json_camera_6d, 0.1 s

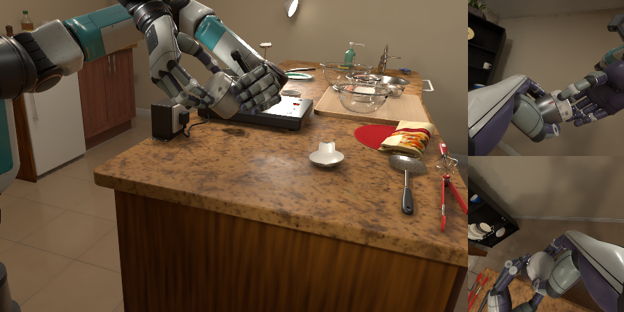R -39 -119 634, 77 53 36, -25 76 -60, 54, tips 15 14 123, 21 83 123, 4 82 123, -12 75 120, -28 76 108. L -9 -100 649, -67 52 -53, -51 20 84, 55, tips 15 -12 123, 21 -83 123, 4 -82 123, -13 -75 120, -28 -76 108. Camera 1318, 5 -93 -37
{"right": {"position": [-0.039, -0.119, 0.634], "rotation": [0.594, -0.373, -0.713, -0.247, 0.759, -0.603], "gripper": 0.054, "thumb": [0.015, 0.014, 0.123], "index": [0.021, 0.083, 0.123], "middle": [0.004, 0.082, 0.123], "ring": [-0.012, 0.075, 0.120], "little": [-0.028, 0.076, 0.108]}, "left": {"position": [-0.009, -0.100, 0.649], "rotation": [-0.541, -0.831, -0.125, -0.506, 0.203, 0.838], "gripper": 0.055, "thumb": [0.015, -0.012, 0.123], "index": [0.021, -0.083, 0.123], "middle": [0.004, -0.082, 0.123], "ring": [-0.013, -0.075, 0.120], "little": [-0.028, -0.076, 0.108]}}

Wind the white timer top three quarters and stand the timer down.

{"right": {"position": [-0.038, -0.118, 0.633], "rotation": [0.465, -0.078, -0.882, -0.443, 0.842, -0.308], "gripper": 0.039, "thumb": [0.017, 0.040, 0.116], "index": [0.020, 0.063, 0.121], "middle": [0.005, 0.069, 0.121], "ring": [-0.012, 0.074, 0.120], "little": [-0.028, 0.076, 0.108]}, "left": {"position": [-0.009, -0.100, 0.648], "rotation": [-0.541, -0.831, -0.125, -0.506, 0.203, 0.838], "gripper": 0.040, "thumb": [0.018, -0.039, 0.116], "index": [0.021, -0.064, 0.121], "middle": [0.004, -0.070, 0.121], "ring": [-0.012, -0.075, 0.120], "little": [-0.028, -0.076, 0.108]}}
